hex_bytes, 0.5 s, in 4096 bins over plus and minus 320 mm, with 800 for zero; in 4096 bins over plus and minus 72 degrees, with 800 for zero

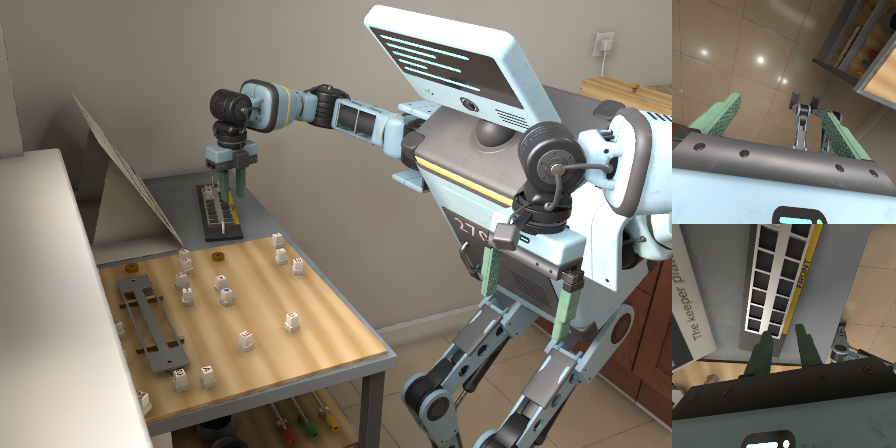R -221 619 1437, -2 100 -1, 73 2 68, 31. L 261 468 743, 0 100 0, -57 0 82, 110. Base. Camera 697, 1 43 90, 100 -3 0

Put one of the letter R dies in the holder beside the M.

4AB7678057F38024A0B7E800800800800800800000800800800
